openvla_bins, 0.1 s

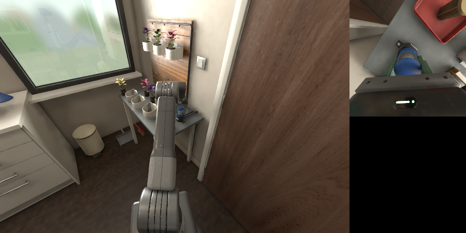R 46 -36 1066, 0 78 62, -99 -7 8, 56. Camera 715, 0 -79 -62

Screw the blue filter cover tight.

128 128 128 128 164 156 106
